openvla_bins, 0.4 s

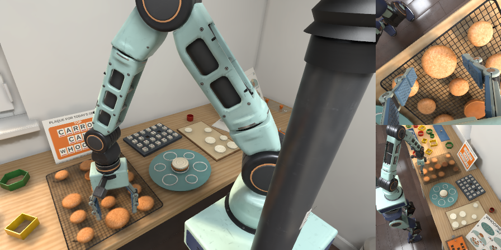R -224 268 692, -4 86 50, -96 11 -26, 94. Base. Camera 647, 3 -86 -50

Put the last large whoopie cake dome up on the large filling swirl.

127 134 132 128 128 128 173 128 128 128
